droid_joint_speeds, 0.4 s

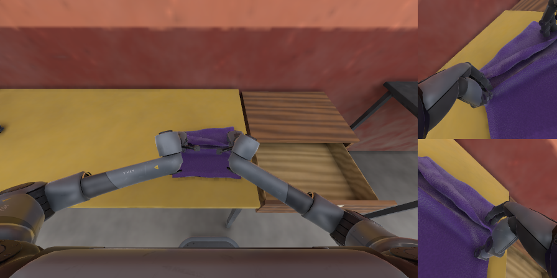R joints 15 34 -49 108 -3 -67 60, 542 -108 211, 9 -1 -100, 100 3 9, 71, tips 17 1 123, 27 88 125, 6 88 124, -16 88 121. L joints 29 50 -63 117 11 -73 78, 514 115 232, -1 0 -100, -100 -4 1, 0, tips 17 -43 121, 25 -58 124, 6 -59 124, -13 -55 121. Torso joints 686. Base. Head 0 53. Camera 124 0 822, 61 0 -80, 0 -100 0

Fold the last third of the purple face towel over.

[0.03, -0.02, 0.01, -0.04, 0.03, 0.00, -0.02, 0.12, 0.002, -0.009, -0.001, 0.001, 0.009, 0.000, 0.000, 0.011, 0.000, -0.001, 0.012, 0.000, 0.00, 0.00, 0.00, 0.00, 0.00, 0.00, 0.00, 1.00, 0.000, 0.000, 0.000, 0.000, 0.000, 0.000, 0.000, 0.000, 0.000, 0.000, 0.000, 0.000, 0.000, 0.000, 0.000, 0.000, 0.00, 0.00]
